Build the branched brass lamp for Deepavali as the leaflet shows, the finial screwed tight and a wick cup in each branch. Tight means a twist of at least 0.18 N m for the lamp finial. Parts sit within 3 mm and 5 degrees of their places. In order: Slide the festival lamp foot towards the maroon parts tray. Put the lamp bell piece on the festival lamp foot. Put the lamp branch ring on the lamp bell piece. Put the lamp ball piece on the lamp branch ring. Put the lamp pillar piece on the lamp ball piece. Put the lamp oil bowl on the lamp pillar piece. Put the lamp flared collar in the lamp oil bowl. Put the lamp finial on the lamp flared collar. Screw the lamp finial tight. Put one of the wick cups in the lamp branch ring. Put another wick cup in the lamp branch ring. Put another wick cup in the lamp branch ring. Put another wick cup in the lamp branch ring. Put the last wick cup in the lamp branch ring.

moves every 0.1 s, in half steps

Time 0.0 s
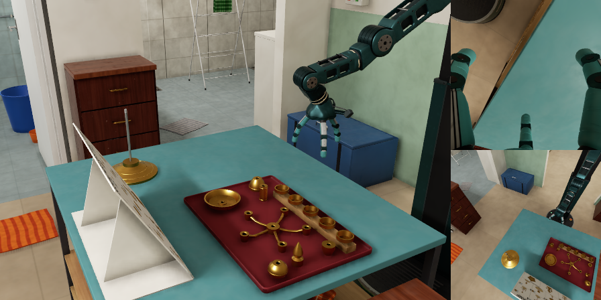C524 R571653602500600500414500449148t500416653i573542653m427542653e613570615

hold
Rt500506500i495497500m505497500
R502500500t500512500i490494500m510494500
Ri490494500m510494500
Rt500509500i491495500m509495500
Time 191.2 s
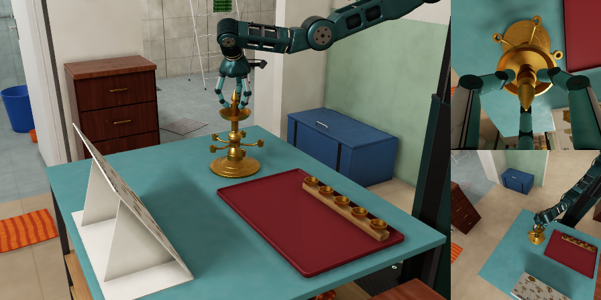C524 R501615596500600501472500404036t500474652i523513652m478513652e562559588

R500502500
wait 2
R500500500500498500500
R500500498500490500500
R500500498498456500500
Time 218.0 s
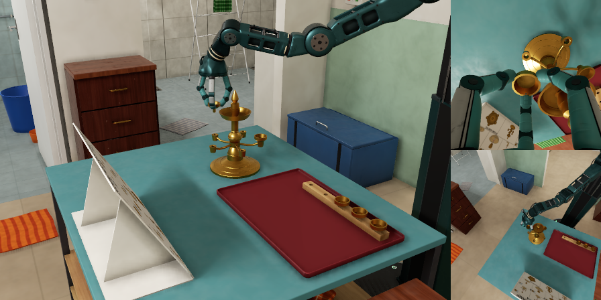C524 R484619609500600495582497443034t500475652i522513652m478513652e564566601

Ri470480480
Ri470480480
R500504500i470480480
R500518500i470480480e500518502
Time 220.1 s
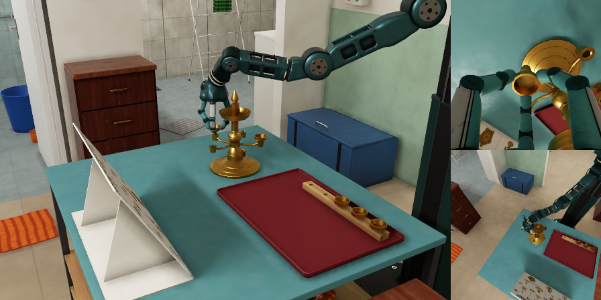C524 R484640609500600496582498443034t500475652i522513652m478513652e564585601

R502522500i470480480
R502516500i470479480
R500506500i470479480
Ri470479480
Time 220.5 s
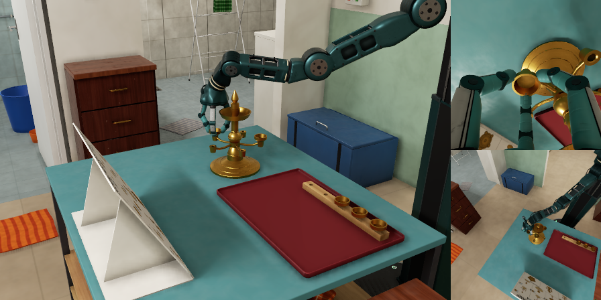C524 R484643609500600496582498443034t500475652i522513652m478513652e565585601

Ri470479480
Rt500524489i473481483m526485485
Rt500511496i487491494m513493495
Rt500499500i500500501m500500501
Rt500499500i501500500m499500500
Rt500498500i501501500m499501500
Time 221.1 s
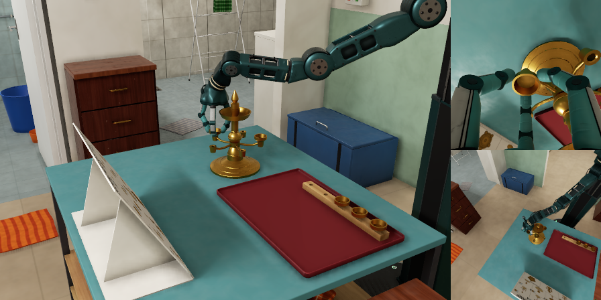C524 R484643609500600496582498443038t500473653i524514653m476514653e565585601

Ri501501499m499501499
Rt500497499i503502499m497502499
Rt500493500i506504500m494504500
Rt500494500
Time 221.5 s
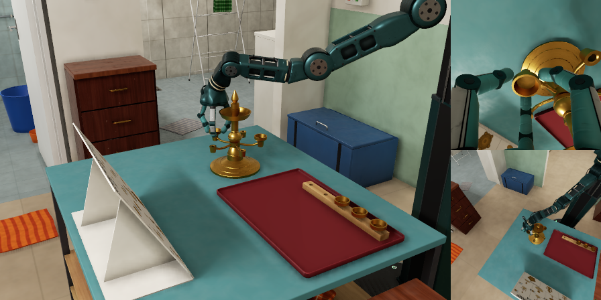C524 R484644609500600496582497443045t500469652i527515652m473515652e565585601

Ri503502500m497502500
Rt500499500m499500500
hold
hold
R498472498500502500500
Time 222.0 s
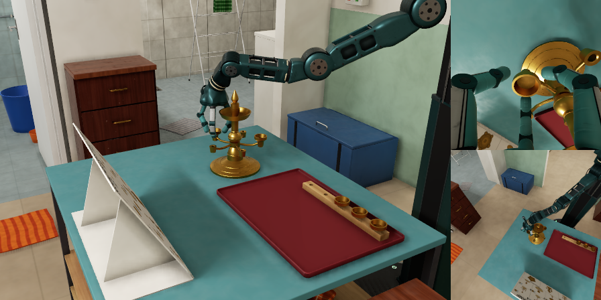C524 R484643609500600496582497443052t500466652i530517652m470517652e565585601

R493440497500506502500
R472416490499516508500
R457410480498528512500
R454416462496538515500
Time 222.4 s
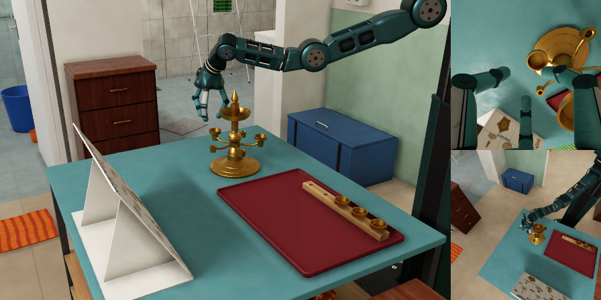C524 R478626606493600495573502431052t500466652i530517652m470517652e561578599

R464432447494544513500
R484454434494544511500
R502472427495544509500
R523494410493552509500
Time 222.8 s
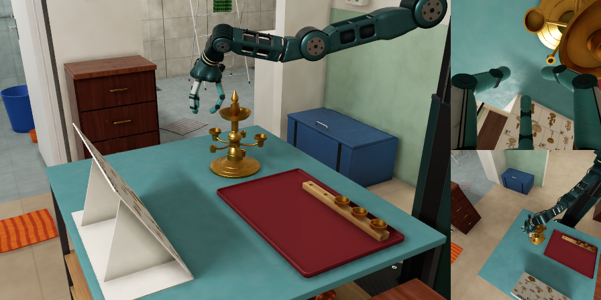C524 R475618592483598495547503412052t500466652i530517652m470517652e558567590

R537506396489562508500
R551524392485566506500
R556530399484566504500
R553538418486558502500
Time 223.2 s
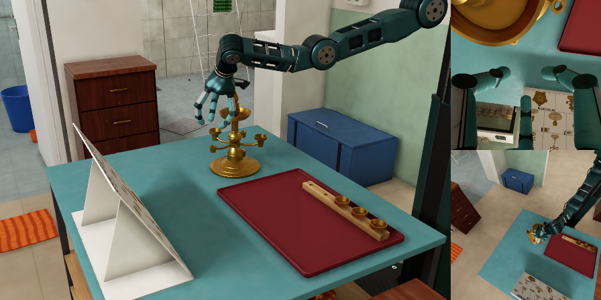C524 R485622571475597494503495400052t500466652i530517652m470517652e562571577

R543540437486548500500
R541550452484546498500
R542558457482548499500
R543570465482552499500
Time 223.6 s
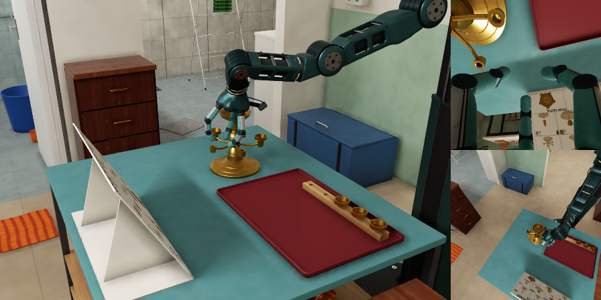C524 R493633560473596492469484406052t500466652i530517652m470517652e565574572

R542574472480552499500
R537570478481548497500
R534564483483544496500
R536566483481548495500
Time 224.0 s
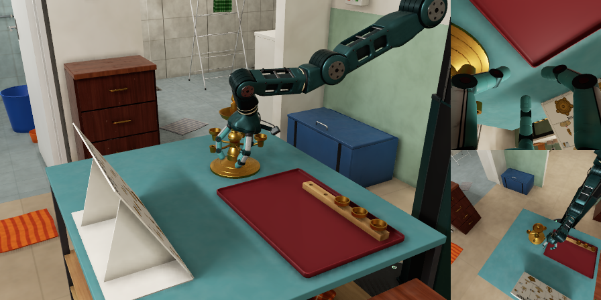C524 R501648556471595490439474425052t500466652i530517652m470517652e568581572

R543572478479558493500
R546566471477566491500
R547554463476570489500
R546536457478572485500
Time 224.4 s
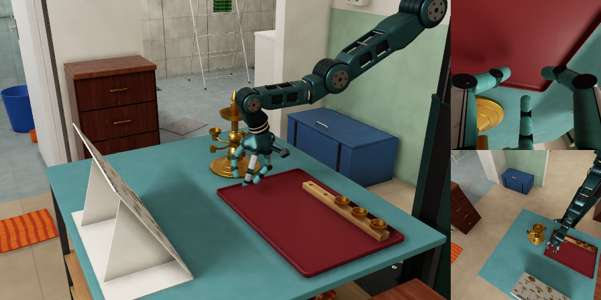C524 R511660549472595488411470466052t500466652i530517652m470517652e571587573

R544520453481572482500
R545510451485572480500
R550506452489572477500
R556504455491572477500
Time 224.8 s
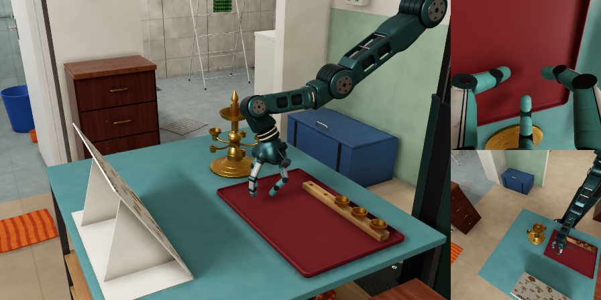C524 R521662539481598492403483518052t500466652i530517652m470517652e574591572

R563500459493572479500
R574496465493574483500
R583490470496574486500
R591486475498576488500
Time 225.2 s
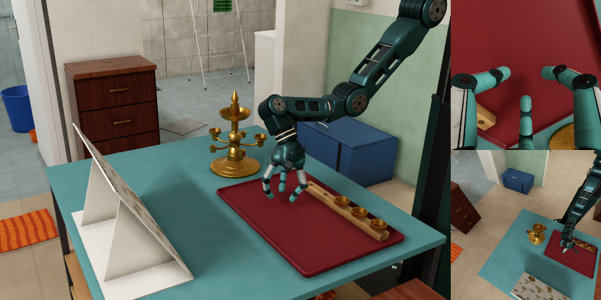C524 R536661532489599496424494565052t500466652i530517652m470517652e586605574

R594480476498576488500
R594478478499576490500
R594476478501576490500
R590478479503574492500
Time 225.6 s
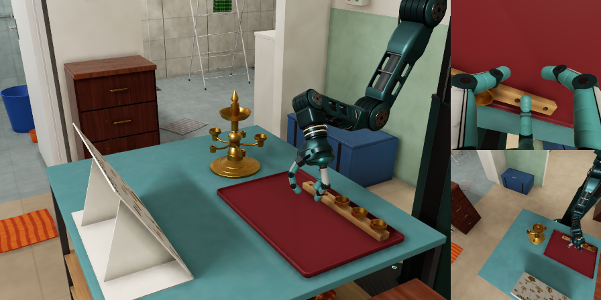C524 R556656527495600500468498595052t500466652i530517652m470517652e604618578

R586482479505572493500
R574488483503562495500
R561494485503550495500
R547502489503540495500
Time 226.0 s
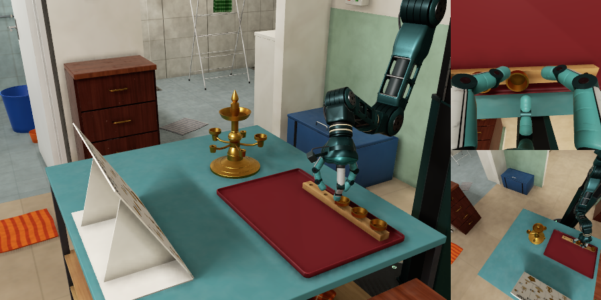C524 R570654524499600504509496600052t500466652i530517652m470517652e616623579

R539508490504532497500
R523508495502518498500
hold
R500500500
R498500500500500500500
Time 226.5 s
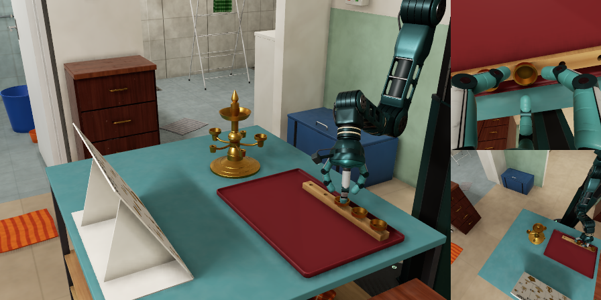C524 R574655523501600505520495598052t500466652i530517652m470517652e619625580

R498502500
R500512500
R500524500
R500530500
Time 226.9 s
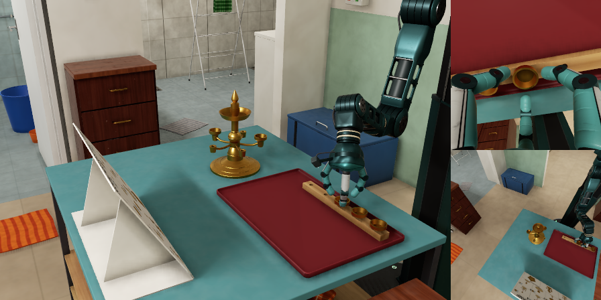C524 R574659523501600505520495598052t500466652i530517652m470517652e620625580

R500526502
R500516502500498502500
hold
R500502500500500500500
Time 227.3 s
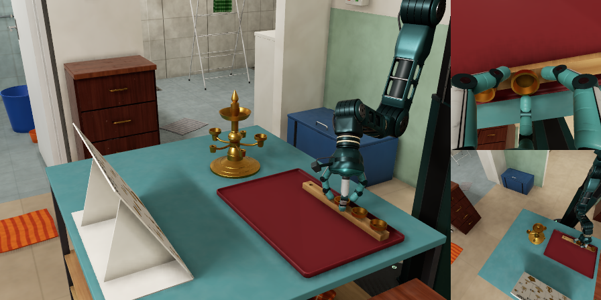C524 R574662523501600505519495598052t500466652i530517652m470517652e621625581

R500500500t500502500i498499500m501499500
Rt500505500i496498500m503498500
hold
Rt500505500i496498500m503498500
Rt500505500i496498500m503498500
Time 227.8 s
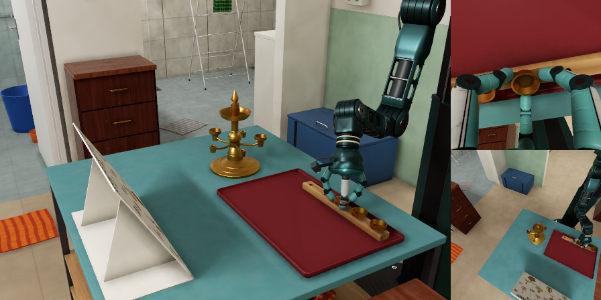C524 R574662523501600505520495598043t500471652i525515652m473515652e621625581

Rt500505500i496498500m503498500
Rt500505500i496498500m503498500
Rt500499500i501500500m503498501
Rt500505498i494497498m505497498
Rt500515493i482490491m517490492
Rt500520491i477486488m522487488
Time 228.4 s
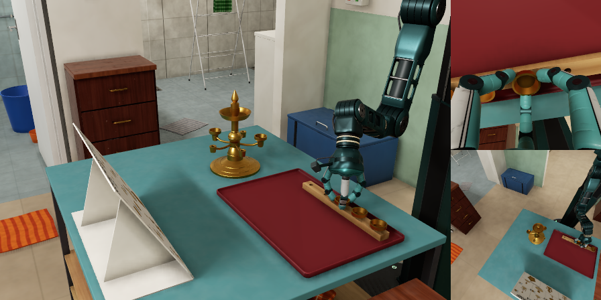C524 R574662523501600505520495598036t500474652i522513652m477513652e621625581

Rm521488489
Ri479488489
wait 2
R500476500
R496454503
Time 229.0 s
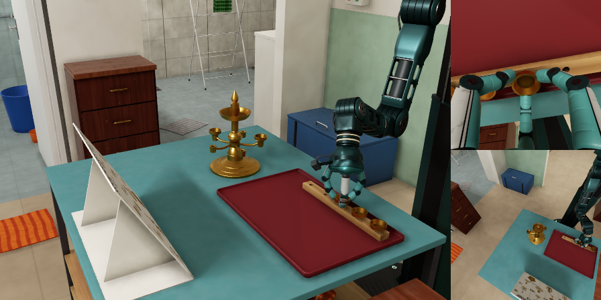C524 R574659523501600505519495598035t500475652i522513651m477513652e621625581

R482446513500496500500
R462452528500494500500
R436458546500490500500t500521491i477486487m523486487
R416462561500488500500t500523489i474484484m526484484
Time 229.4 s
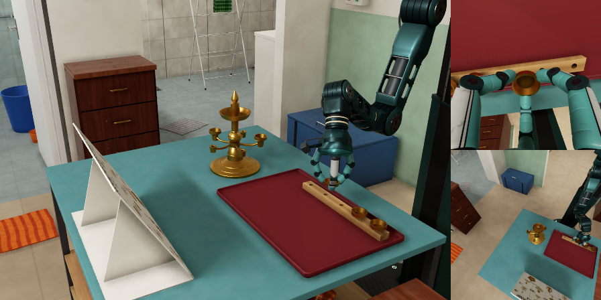C524 R565649530500600505514495599035t500475652i522513651m477513651e614623579

R401466571500486500500t500525488i471483482m529483482
R396468576500486500500
R394470578500484500500
R394472578502484500500i472483482
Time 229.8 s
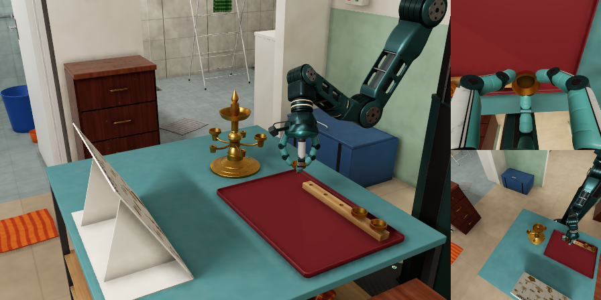C524 R543643545500600505504495600034t500475652i521512651m477513651e600617582

R394474580502484502500
R394474580500484502500
R394476580500484502500
R400476577500484500500
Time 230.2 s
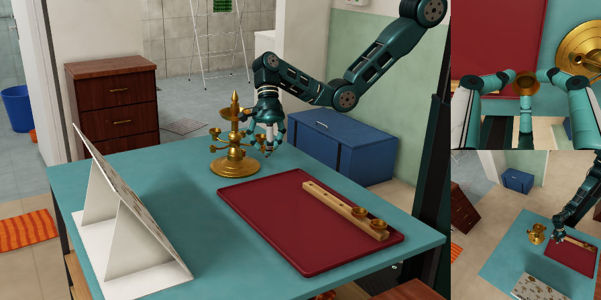C524 R522638562499600505492495600034t500475652i521512651m477513651e583606588

R415482569500486500500
R430488559500488502500
R448498546502490502500
R463504536
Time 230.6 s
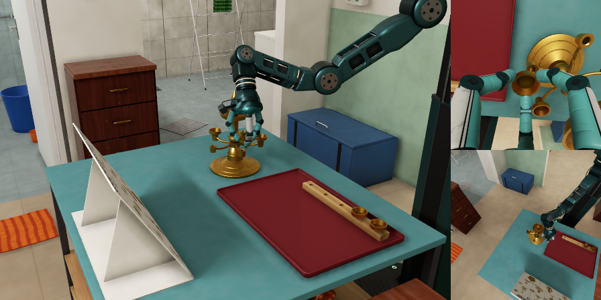C524 R508636573499600505484495599034t500475652i521512651m477513651e571594593

R481504519500496500500
hold
R500500500
hold
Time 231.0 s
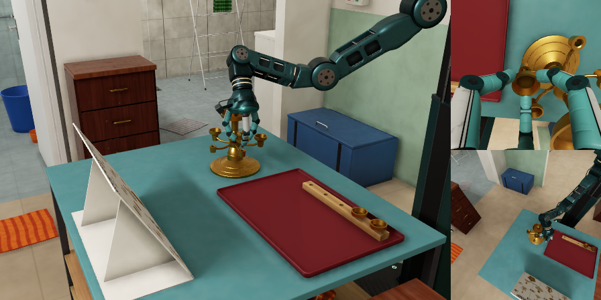C524 R507637575499600505483495598034t500475652i521512651m477513651e569591595

Ri472483483m528482482
Ri472483483m528482482
R500504500i472483483m528482482
R498510500498502500500i472483483m528482482
R498518498i472483483m528482482
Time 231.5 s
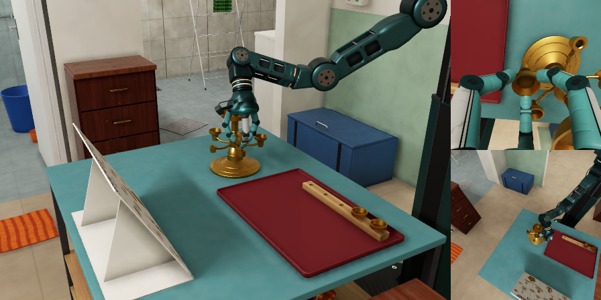C524 R506638575499600504483495599034t500475652i521512651m477513651e569592595

R500520500i472483483m528482482
R502520500i472483483m528482482
R500518500i472483483m528482482
R500514500i472483483m528482482
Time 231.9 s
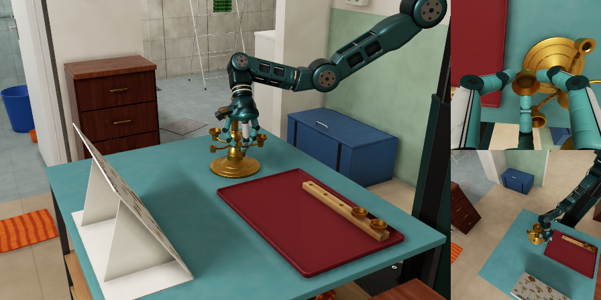C524 R506643575499600504484496599034t500475652i521512651m477513651e569592595

Ri472483483m528482482
Ri472482483m528482482
Ri472482483m528482482
Ri472482483m528481482
R500500500500500498500t500513495i485491493m515490493
Rt500501500i499500500m501500500
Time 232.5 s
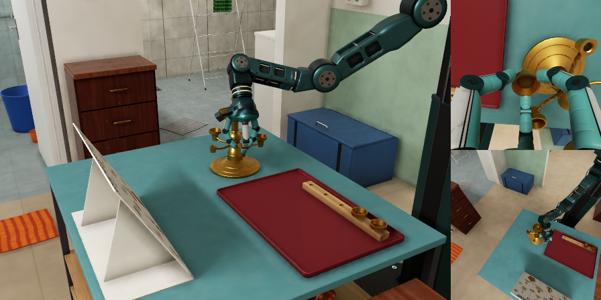C524 R506643575499600504483496599035t500475652i521512651m477513651e569592595

Rt500499500i501500500m499500500
Rt500499500i501501500m499501500
Rt500498499i501501499m499501499
Rt500498500i502501500m498501500
Rt500494500i506503500m495503500
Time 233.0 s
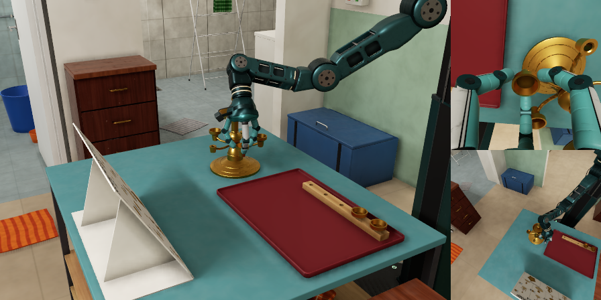C524 R506643575500600504483496599042t500471652i524514652m474515652e569592595

hold
Rm497502501
Rt500498500
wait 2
R500474500i500500501
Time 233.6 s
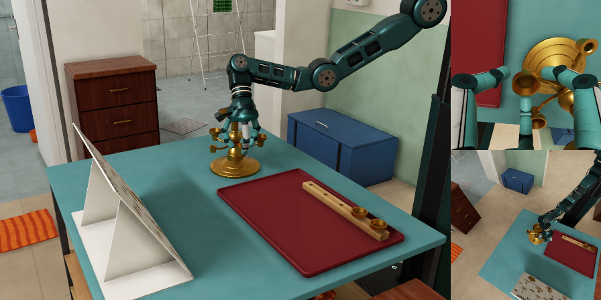C524 R506643575500600504483496599052t500466652i529517652m470517653e569592595

R504450497
R516450482500502502500
R535472465500506502500
R560494441500510502500
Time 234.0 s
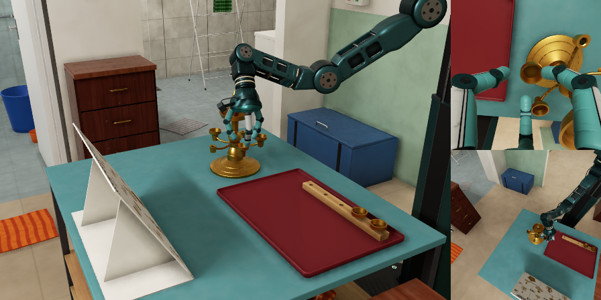C524 R510635572498600504485496599052t500466652i529517653m470517653e571595593

R580508424500514502500
R595518414500516502500
R600520411500516502500
R604522410500516502500
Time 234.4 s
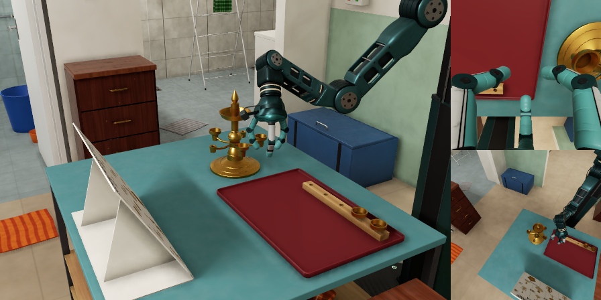C524 R528637555497600505496495600052t500466652i529517653m470517653e586609585

R604524412500516502500
R603526412500516502500
R603524412500514502500
R603524412500514502500
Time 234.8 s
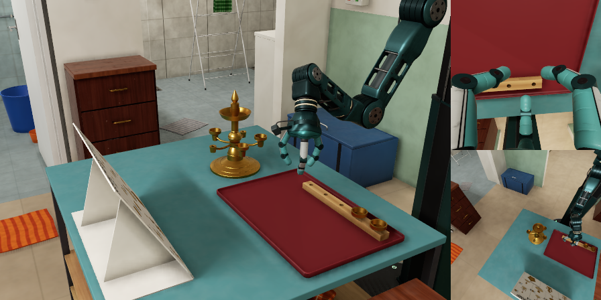C524 R549642536495600506507495600052t500466652i529517653m470517653e602618579

R603526412500516502500
R603528412498516502500
R599530417499514504500
R587530429499512504500
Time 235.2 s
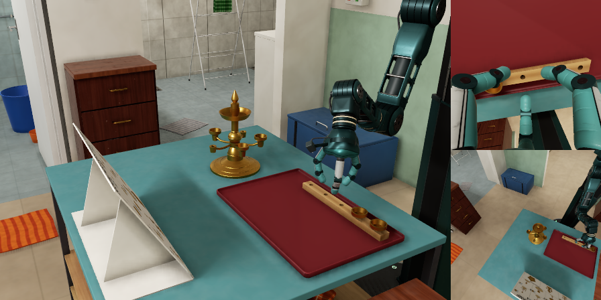C524 R570648518494600506518495598052t500466652i529517653m470517653e616622574

R570530441500510502500
R552530456500508500500
R538530468
R520520483498502500500
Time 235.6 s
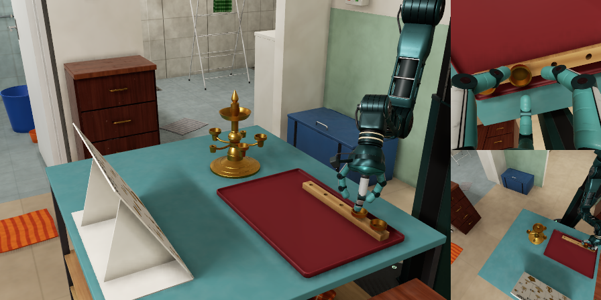C524 R582654508493599507524495597052t500466652i529517653m470517653e622623572

R507508495
hold
hold
R500512500
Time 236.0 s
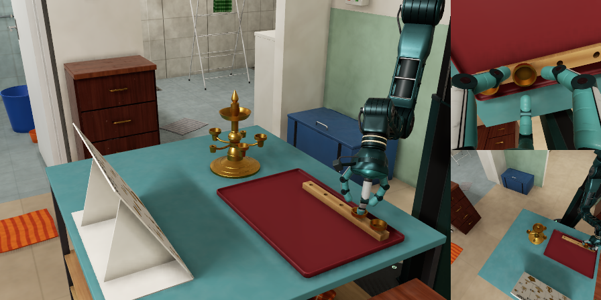C524 R583655508493600507524495597052t500466652i529517653m470517653e623623572

R500526500
R500532502502500502500
R500528500
R500516500
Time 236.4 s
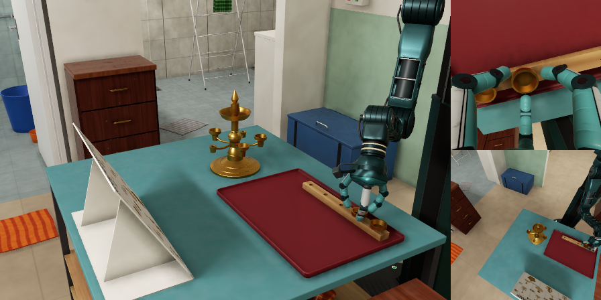C524 R583661508492599508524495597052t500466652i529517653m470517653e624624574

hold
hold
Rt500502500i497498500m503499500
Rt500505500i495497500m505497500
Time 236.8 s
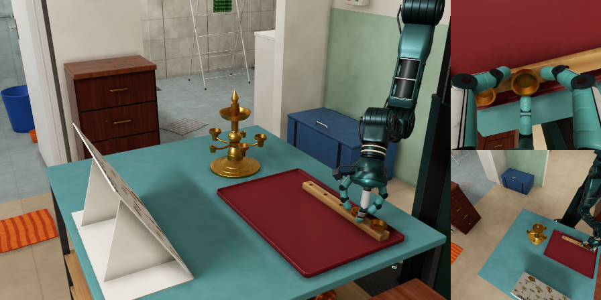C524 R582661508492599507524495597050t500467652i528516653m471517653e624624574

hold
Rt500505500i495497500m505497500
Rt500505500i495497500m505497500
Rt500505500i495497500
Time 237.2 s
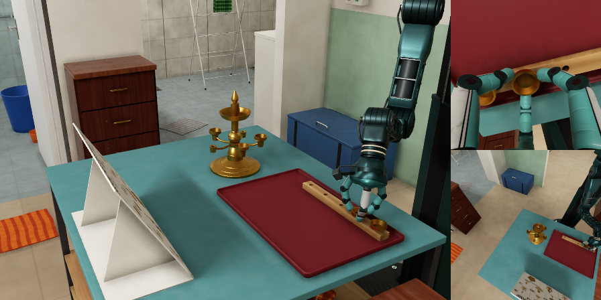C524 R582661508492599507524495597039t500472653i523513653m476514653e624624574

Rt500501500i498499499m502499499
Rt500510496i486492493m513492494
Rt500519491i475485485m525486486
Rt500526487i468482479m531482480
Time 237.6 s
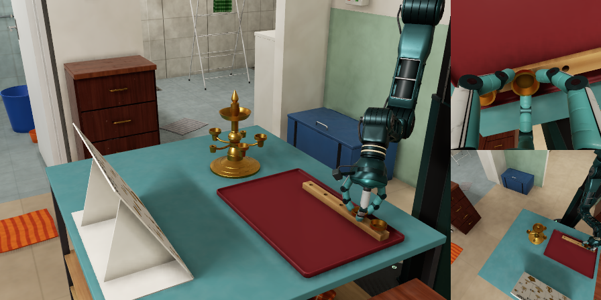C524 R582661508492599507524495597035t500473652i521512652m478513652e624624574

Ri470483480
Ri471483482
hold
hold
R500476500
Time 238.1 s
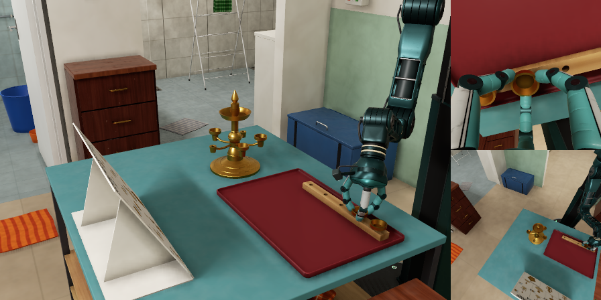C524 R582661508492599507524495597034t500474652i521512651m478513652e624624574

R496454503500502500500
R479448511500504498500
R459456526500508498500
R433464542500514500500
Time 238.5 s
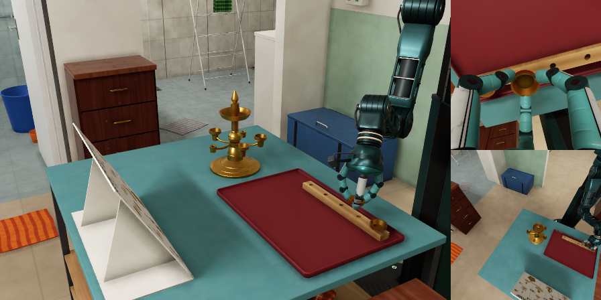C524 R579652510493599507527495596034t500474652i521512651m478513652e621623572

R413468555500518500500
R396474566500520498500
R389478571500520498500
R387482571502522500500
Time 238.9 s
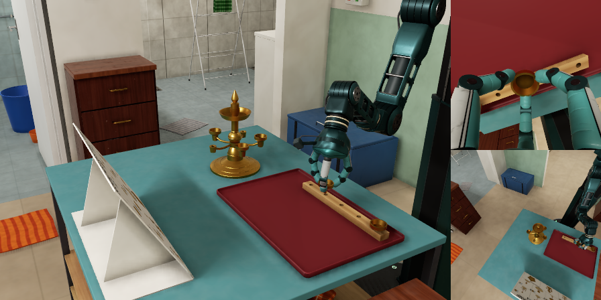C524 R559647523495600507540495592034t500474652i521512651m478513652e611620574

R389482571502522500500
R389482571500522500500
R387484571500522500500
R387484571500522502500
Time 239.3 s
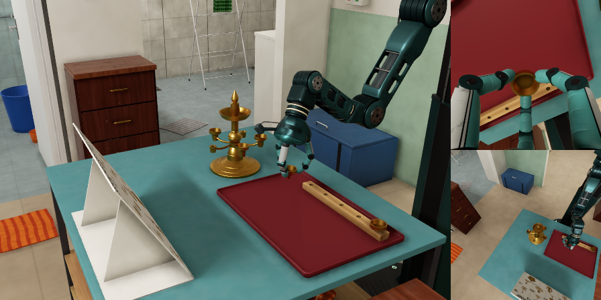C524 R536643538497600508554494584034t500474652i521512651m478513652e598615577

R387484571502522502500
R389482573502522500500
R389482573500522500500
R389482573500522502500m530481481
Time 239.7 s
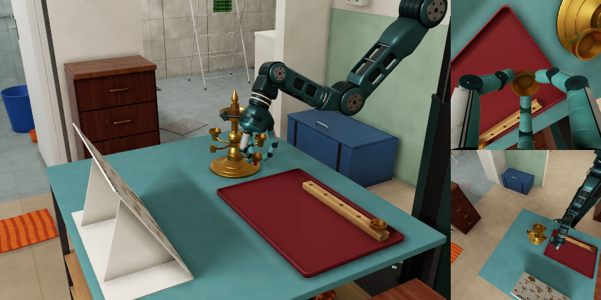C524 R513640553500600510567493574034t500474652i521512651m478513652e583605581

R389484573502524502500m530481481
R392482576502524502500m530481481
R401482581501524504500m530481481
R423486580501522504500m530481481
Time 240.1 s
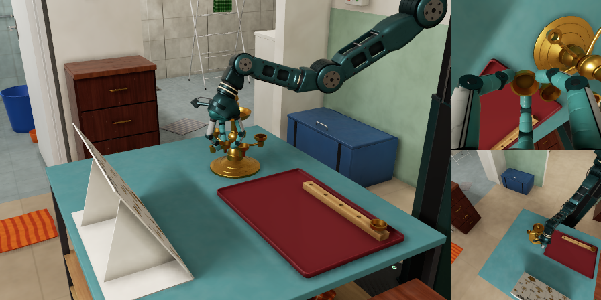C524 R491637569501599511578492562034t500474652i521512651m478513652e568588586

R446490574501520504500m530481481
R471496563501516504500m530481481
R487502550501512506500m530481481
R498506529501508504500i472484483m530481481
